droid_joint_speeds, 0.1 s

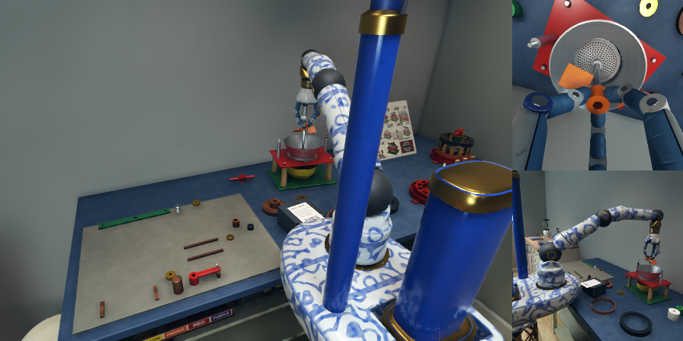R joints 9 52 -22 42 18 88 -105, 641 -181 256, 1 1 -100, 17 99 1, 16, tips 0 -16 145, 14 8 145, -14 9 146. Torso joints 591. Base. Camera -413 479 686, 82 -34 -47, -39 -92 0

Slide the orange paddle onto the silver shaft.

[-0.13, 0.04, -0.28, 0.12, 0.23, -0.09, -0.10, 0.81, 0.000, 0.000, 0.000, 0.000, 0.000, 0.000, 0.000, 0.000, 0.000, -0.001, 0.000, 0.000, 0.00]
